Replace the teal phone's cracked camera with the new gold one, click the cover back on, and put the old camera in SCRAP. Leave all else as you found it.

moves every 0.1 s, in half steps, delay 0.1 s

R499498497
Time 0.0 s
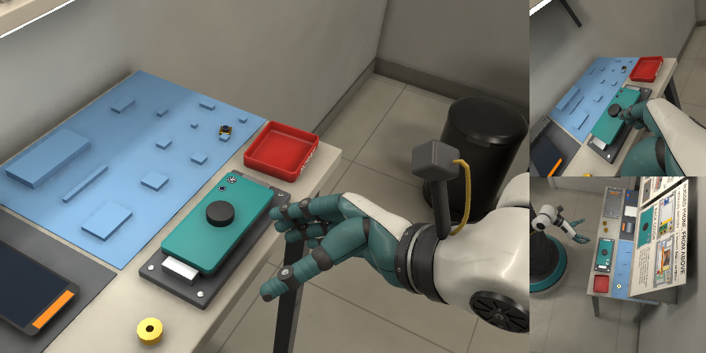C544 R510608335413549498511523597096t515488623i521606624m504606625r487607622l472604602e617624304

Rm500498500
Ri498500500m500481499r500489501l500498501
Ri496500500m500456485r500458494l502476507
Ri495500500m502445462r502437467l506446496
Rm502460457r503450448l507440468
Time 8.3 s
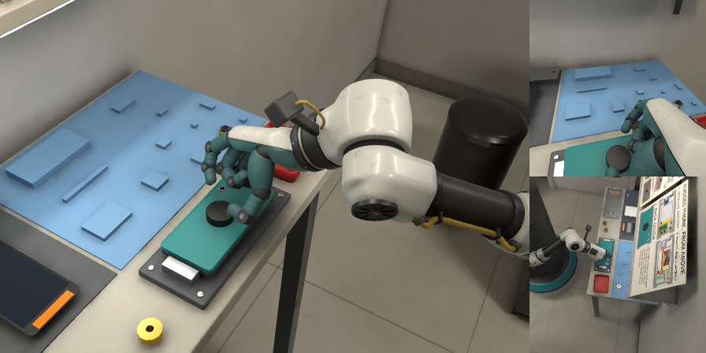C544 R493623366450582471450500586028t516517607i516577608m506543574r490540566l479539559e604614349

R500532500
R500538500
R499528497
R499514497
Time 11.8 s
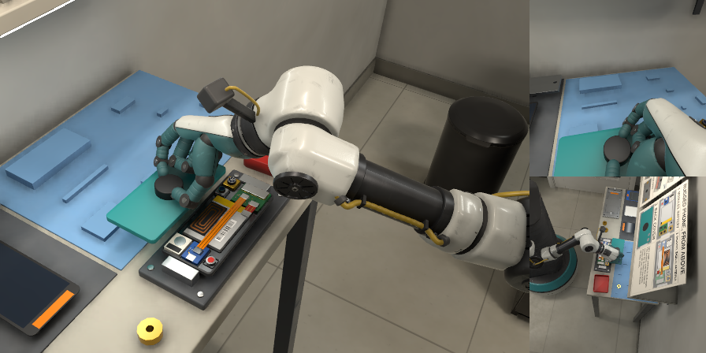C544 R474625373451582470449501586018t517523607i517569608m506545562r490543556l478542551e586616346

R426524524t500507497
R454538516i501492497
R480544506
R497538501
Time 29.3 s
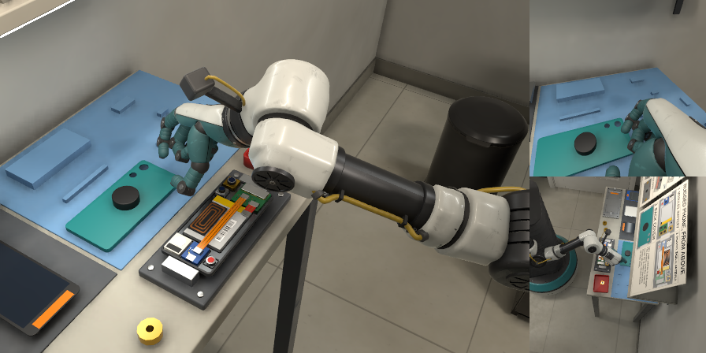C544 R473626380450583477458500591028t516517607i516577608m506543574r490540565l479539559e580614346

R447510487498488503500
R469520492499494502500
R491522496
R499512497
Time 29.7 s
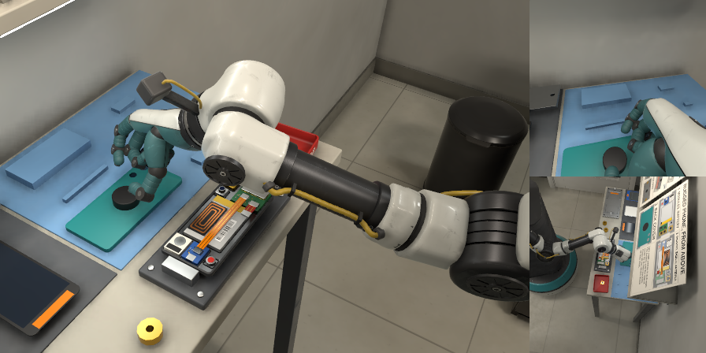C544 R461629378451582471449501586028t516517607i516577608m506543574r490540566l479539559e570613342

hold
hold
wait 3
R504496498
hold
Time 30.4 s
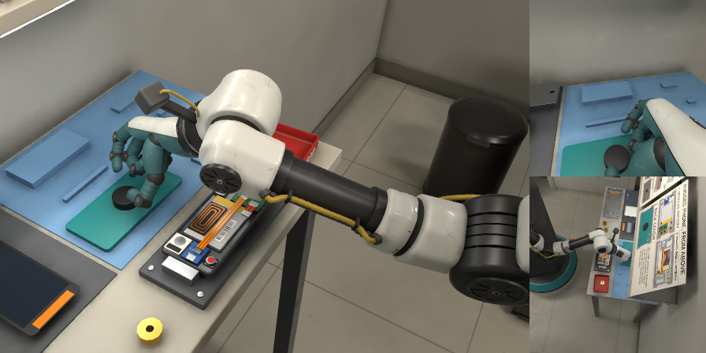C544 R461631378451582471450500586028t516517607i516577608m506543574r490540566l479539559e570613342

R503494499
hold
hold
hold
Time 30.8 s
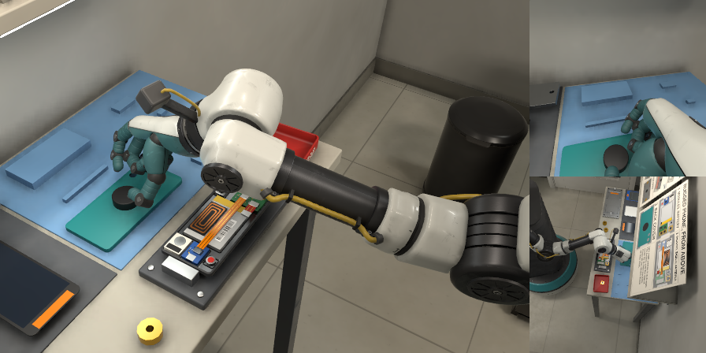C544 R461630378451582471450500586028t516517607i516577608m506543574r490540566l479539559e570613342

R501512498
R499528497501498503500
R500532496
R500522496499500502500
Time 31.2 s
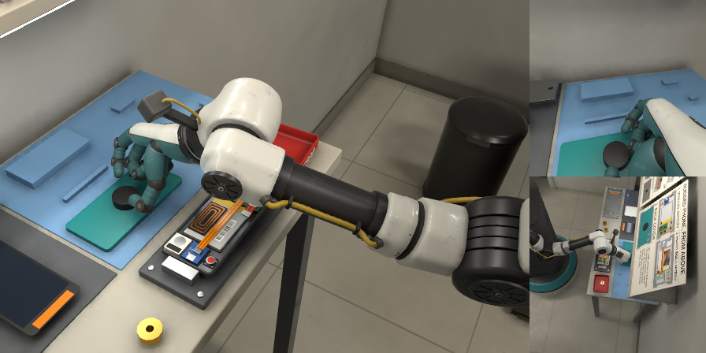C544 R461634378450582471449500586028t516517607i516577608m506543574r490540566l479539559e570613341

R501510498
hold
hold
R502496497t501506499i501495500
hold
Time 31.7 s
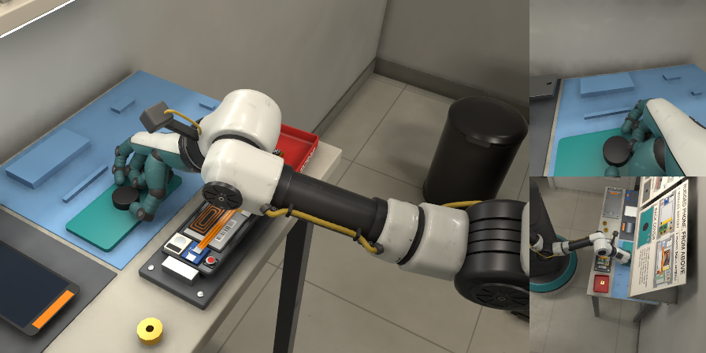C544 R461637378450581470449500586028t516517607i516577608m506543574r490540566l479539559e571614341

Ri500495500
R501496498t500502500i501495500
Ri501495500
Rt500501500i500498500
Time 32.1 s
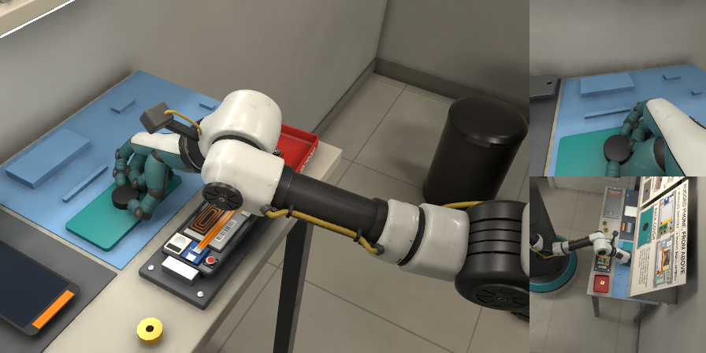C544 R461637378450581470449500586019t517522606i517571608m506543574r490540566l479539559e571614341

Rt500499499i500499499
Rt499501499i500497498m500500498r500501498l500500499
Rt500504499i501494498m500500497r500500497l500500497
Ri501495498m500500497r500500497l501500497
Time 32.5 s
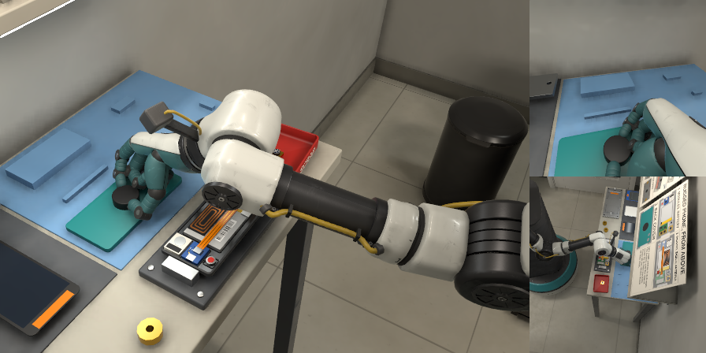C544 R461637378450581470449500586019t517522606i517568607m506544573r490540565l479539559e571614341

Rt501506499i501493499m500500497r500500497
Ri501493498m500500497r500500497l501501498
Rt500506498m500500497r500500497l500500498
Rm500500497r500500497l500500498
Rm500500497r500501497l500500498
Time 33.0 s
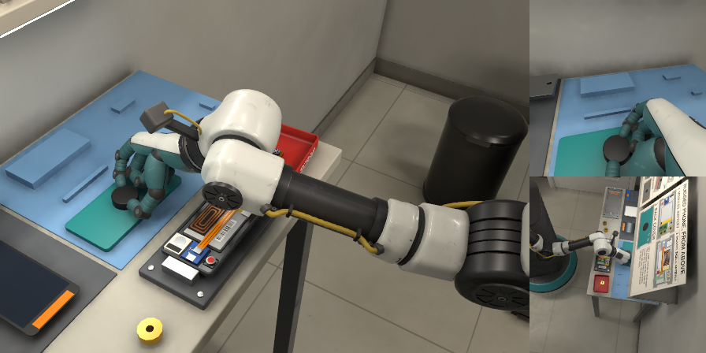C544 R461637378450581470449500586018t517523607i517569608m506544568r490540560l479539555e571614341

hold
R501488498m500500497r500501498l500501498
R501472498
R510450495
R526432488m500501499r499501499l500501499
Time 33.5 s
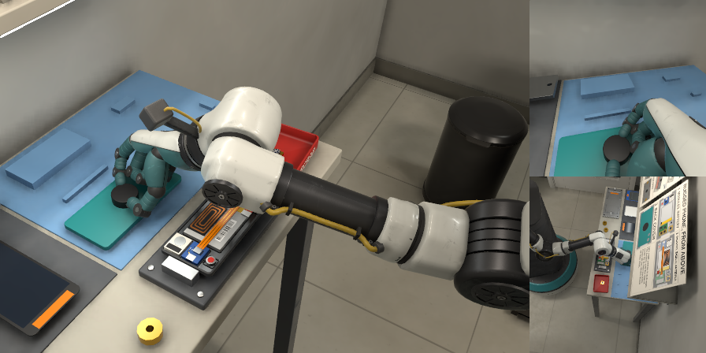C544 R461635378450581470449500586018t517523607i517569608m506544564r490541557l479540552e571614341

R553440480
R585464471500498500500
R604490464r500502499
R607498462500496500500
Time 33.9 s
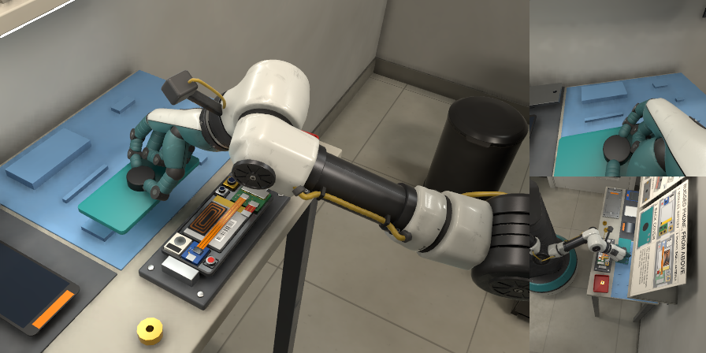C544 R470625375450581471449500586018t517523607i517569608m506545563r490542556l478541551e580615345

R595502466
R580506471
R556512479
R530518486
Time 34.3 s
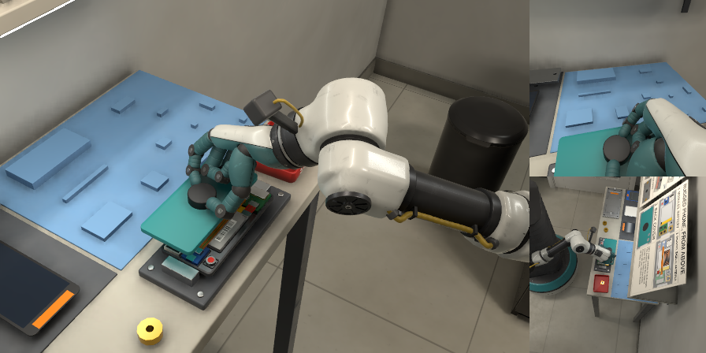C544 R491626368450581470448500585018t517523607i517569608m506545563r490543556l478541551e605614349

R512518493
hold
hold
hold
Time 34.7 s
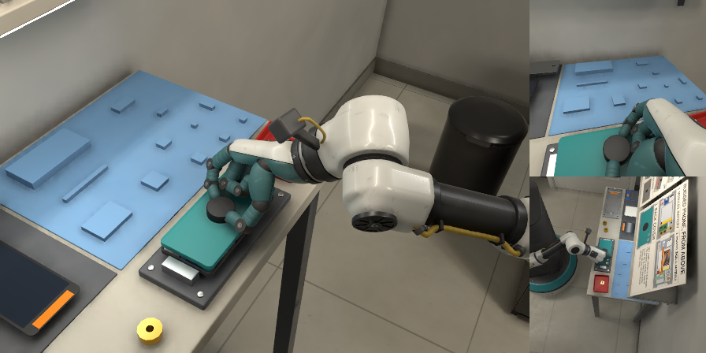C544 R493629367450581470448500585018t517523607i517569608m506545563r490543556l478541551e607614349

hold
hold
hold
R497498498
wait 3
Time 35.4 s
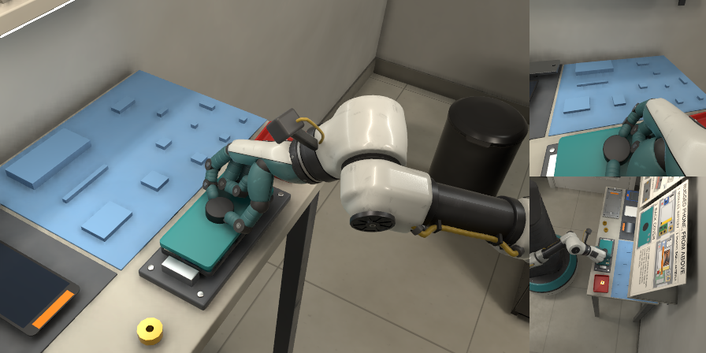C544 R493629367450581470448500585018t517523607i517569608m506545563r490543556l478541551e607614348

R501500498
R501502498
R501504498
R499504497
R499504497
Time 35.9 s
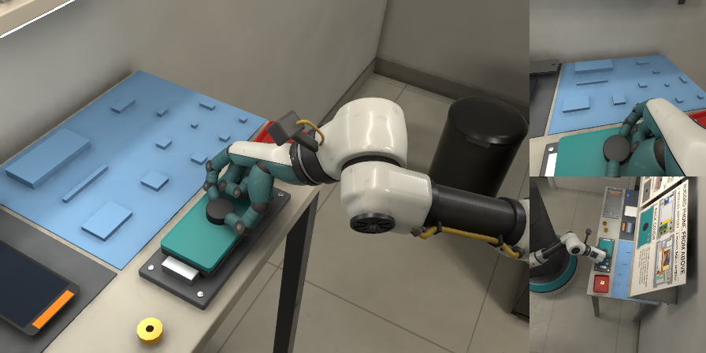C544 R493630367450581470448500585018t517523607i517569608m506545563r490543556l478541551e607614348

R499504497
R501504498
R501506498
hold
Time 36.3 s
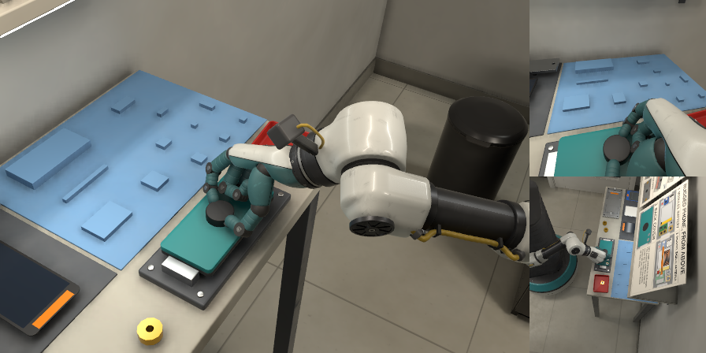C544 R493631367450581470448500585018t517523607i517569608m506545563r490543556l478541551e607615348

hold
R499498497
R499494497
R499492497
hold
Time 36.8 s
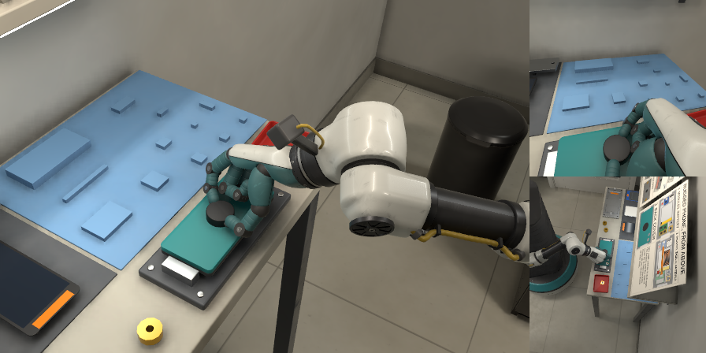C544 R493631367451581470448500585018t517523607i517569608m506545563r490543556l478541551e607615348

hold
R499496497t500503499i501496499
Rt501500500i500499500
Rt500498500i500502500
R501492498t500495500i500504500
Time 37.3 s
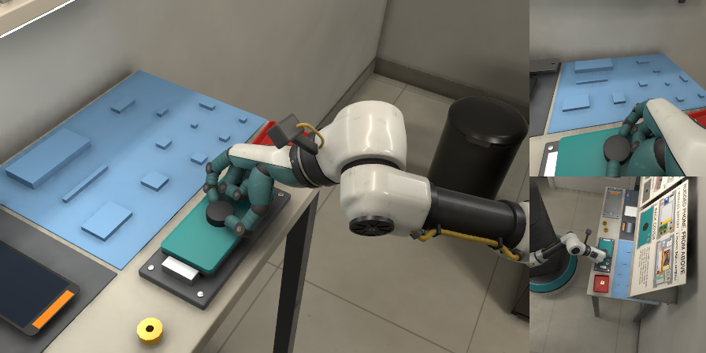C544 R493631367450581470448500585019t517523607i517569609m506545563r490543556l478541551e607615347

R501476498t498492501i499508499m500499503r500499502l500499502
R502458494500498500500t499495500m500500506r500498505l501497503
R512444474499490502500i499504499m500499507r500499504l501499505
R523444453496480502500m500500506r500497504l501499503
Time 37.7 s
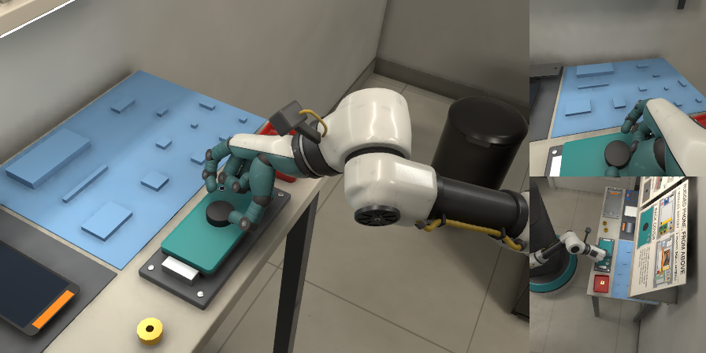C544 R494624365451581468446500584029t516516607i516578608m506544569r490542560l479539554e608612352

R536452433495472504500i500499500m500500505r500498504l500500502
R540460423495466504500t500501500l500500502
R539468425495468504500m500500502r500500502l500500502
R532474432495472504500r500500502
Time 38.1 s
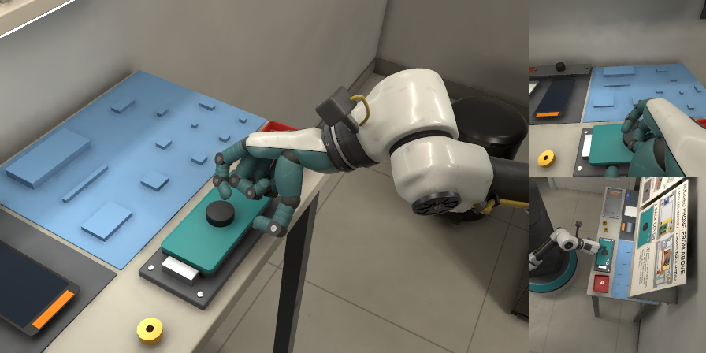C544 R501616353455579458432500573028t516517607i516577608m506544573r490540564l478539557e614607358

R523480446495478504500r500500502l500500502
R516486460498482503500
R508492477
R502496489
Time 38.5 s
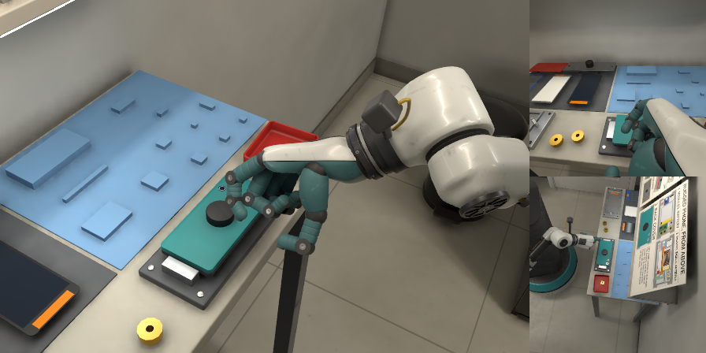C544 R505613343460577450422500563028t516517607i516577608m506544574r490540566l478539559e621600364

hold
hold
hold
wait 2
R496500495
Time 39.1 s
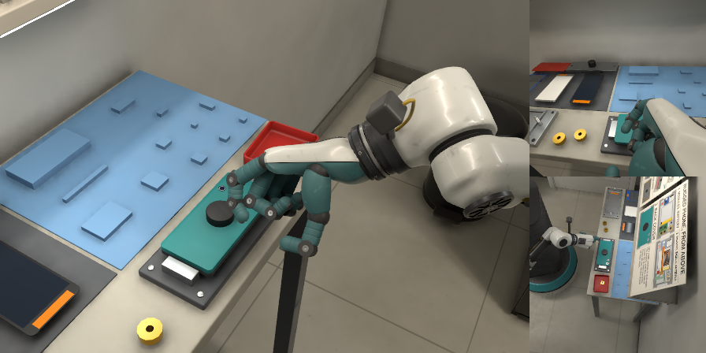C544 R506613343460577450422500562028t516517607i516577608m506544574r490540566l478539559e621600364

hold
hold
hold
hold
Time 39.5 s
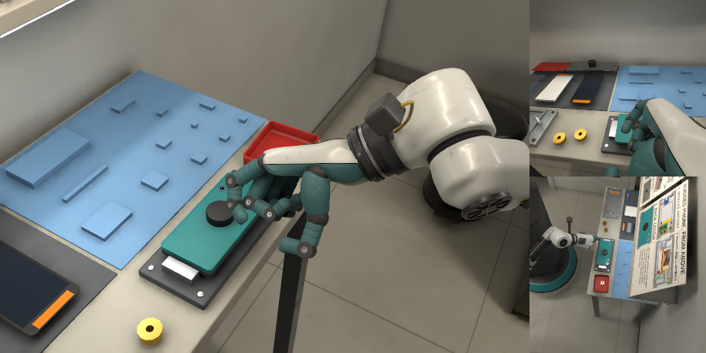C544 R505613343460577450422500562028t516517607i516577608m506544574r490540566l478539559e621601363

hold
hold
hold
hold
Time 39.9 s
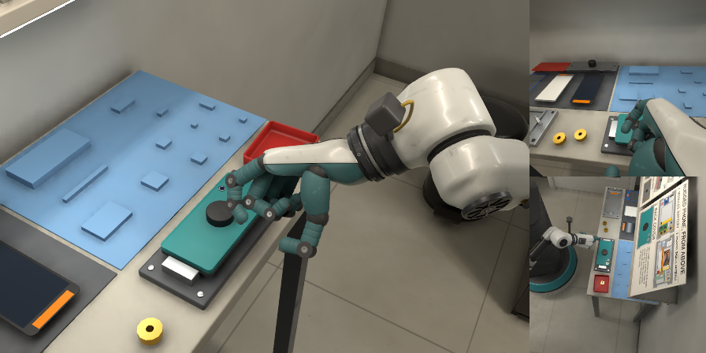C544 R505613343460577450422500562028t516517607i516577608m506544574r490540566l478539559e621601363

hold
hold
hold
hold
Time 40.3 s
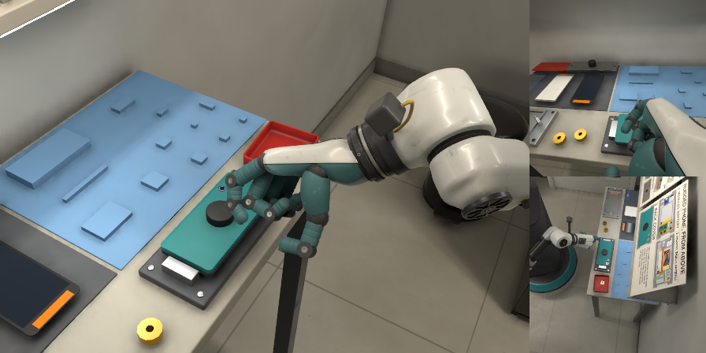C544 R505613343460577450422500562028t516517607i516577608m506544574r490540566l478539559e621601363

done
